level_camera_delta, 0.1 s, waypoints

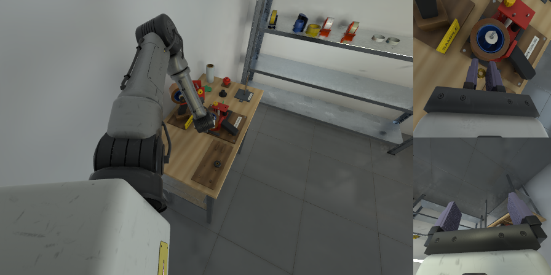R 447 365 -206, 6 99 10, -97 8 -23, 94. L -6 663 574, 4 75 66, 100 0 -6, 19. Base. Head 86 54. Camera 788, 0 81 58, 100 0 0

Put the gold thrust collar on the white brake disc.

R500500500 L510491536505518499481 B500500500 E497500
